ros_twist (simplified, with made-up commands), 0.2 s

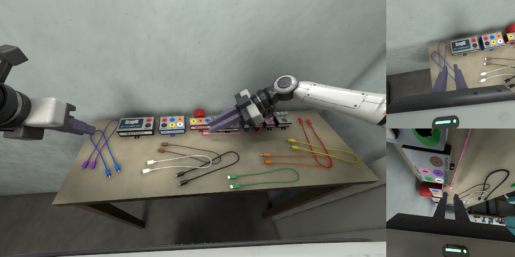R 495 -91 937, -2 79 -61, -100 -3 1, 21. L 411 291 1034, 47 0 -88, 0 -100 -1, 21. Base. Head -2 50. Camera 147 -3 1339, 65 -3 -76, -4 -100 0

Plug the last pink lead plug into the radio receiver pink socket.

right_twist: {linear: {x: 0.012, y: 0.023, z: 0.003}, angular: {x: 0.00, y: -0.05, z: 0.08}}
right_gripper: {position: 0.021}
left_twist: {linear: {x: 0.000, y: 0.000, z: 0.000}, angular: {x: 0.00, y: 0.00, z: 0.00}}
left_gripper: {position: 0.021}
cmd_vel: {linear: {x: 0.000, y: 0.000}, angular: {z: 0.00}}
head: {pan: 0.00, tilt: 0.00}
